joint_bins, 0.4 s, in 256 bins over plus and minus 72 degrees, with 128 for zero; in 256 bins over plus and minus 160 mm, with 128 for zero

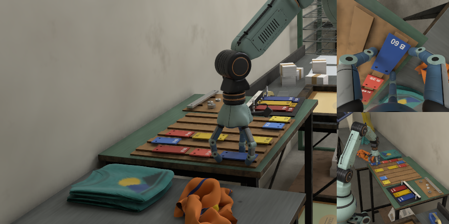R joints -45 20 102 -10 50 -40, 330 340 21, 0 1 -100, -2 100 1, 78, tips 0 -47 147, 40 24 146, -41 23 147. Torso joints 130. Base. Camera -177 1688 559, 45 -85 -27, -89 -45 -7

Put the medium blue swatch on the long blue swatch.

128 128 128 128 128 128 122 128 133 128 125 125 129 132 126 128 128 128 128 128
